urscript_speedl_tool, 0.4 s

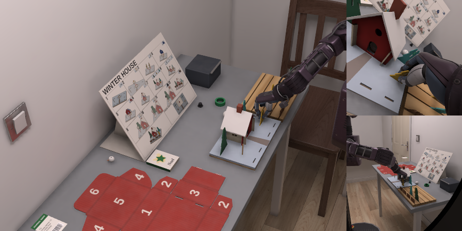R 270 1194 1451, -5 100 0, -86 -5 51, 0, tips 12 32 104, 20 44 105, 5 45 105, -8 36 47, -19 36 42. Base. Camera 1242, -3 63 78, 100 5 0

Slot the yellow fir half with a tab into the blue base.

speedl(in_tool([0.000, 0.000, 0.000, 0.00, 0.00, 0.00]), a=5)
rq_move(209)
set_thumb([0.002, -0.017, 0.000])
set_index([0.000, 0.021, 0.000])
set_middle([0.000, 0.016, 0.000])
set_ring([0.000, -0.001, 0.006])
set_little([0.002, -0.005, 0.010])
set_base([0.000, 0.000, 0.000])
